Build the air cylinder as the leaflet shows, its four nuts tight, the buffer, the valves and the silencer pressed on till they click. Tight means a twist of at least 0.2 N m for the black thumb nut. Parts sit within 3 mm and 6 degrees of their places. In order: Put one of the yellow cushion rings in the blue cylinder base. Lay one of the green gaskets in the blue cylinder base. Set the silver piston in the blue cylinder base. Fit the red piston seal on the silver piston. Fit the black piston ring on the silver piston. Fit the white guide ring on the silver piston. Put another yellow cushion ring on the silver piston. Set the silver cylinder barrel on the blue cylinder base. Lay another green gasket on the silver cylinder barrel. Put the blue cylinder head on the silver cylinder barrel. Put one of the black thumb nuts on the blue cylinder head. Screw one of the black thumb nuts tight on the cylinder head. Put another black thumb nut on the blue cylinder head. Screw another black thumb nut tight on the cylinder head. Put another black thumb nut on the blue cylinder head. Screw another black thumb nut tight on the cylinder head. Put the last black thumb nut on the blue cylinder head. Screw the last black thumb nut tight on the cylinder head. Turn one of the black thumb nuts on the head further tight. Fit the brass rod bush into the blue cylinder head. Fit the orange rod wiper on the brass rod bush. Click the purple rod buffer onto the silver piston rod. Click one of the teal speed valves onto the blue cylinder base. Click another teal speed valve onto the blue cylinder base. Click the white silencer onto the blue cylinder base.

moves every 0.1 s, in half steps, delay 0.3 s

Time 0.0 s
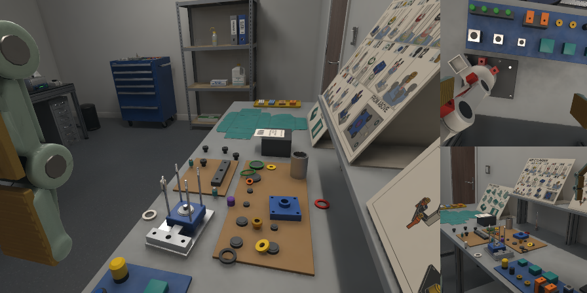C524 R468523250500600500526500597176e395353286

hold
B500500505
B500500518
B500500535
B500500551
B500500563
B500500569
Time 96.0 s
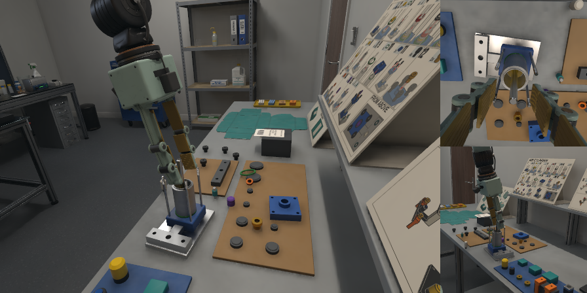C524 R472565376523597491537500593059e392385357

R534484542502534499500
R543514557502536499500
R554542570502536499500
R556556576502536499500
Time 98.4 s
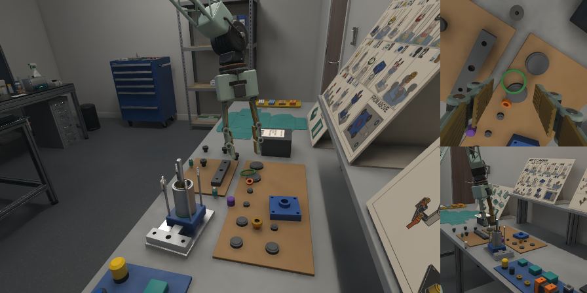C524 R514586434510597480599493515068e429430398

R506556489
R505564487499500498500
R506554489
R504534494
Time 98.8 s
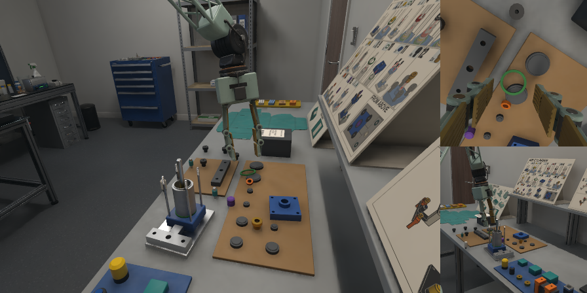C524 R514589433510597480599493515068e430432399

R501514497
hold
hold
hold
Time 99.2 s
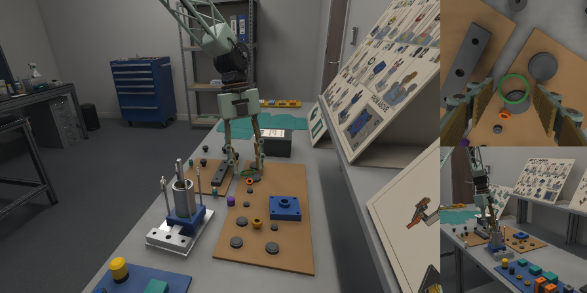C524 R515600431511597480599492515068e434437400

hold
R500500500500500500475
hold
hold
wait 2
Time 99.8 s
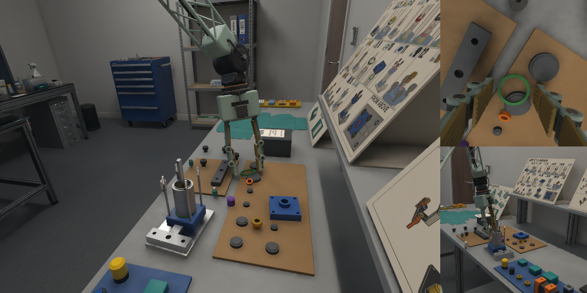C524 R515601431511597480599492515068e434437400

hold
R500498500
R501484502
R499472503
R497466503
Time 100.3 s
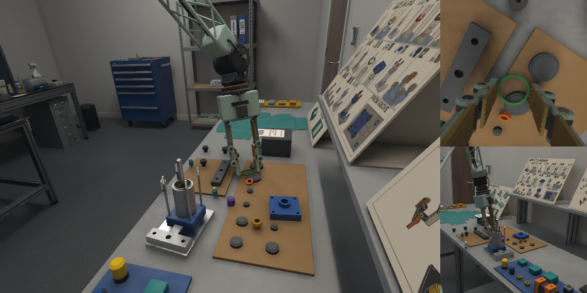C524 R515601431511597480599492515052e434437400

R499474503
R498486501
hold
R500500500
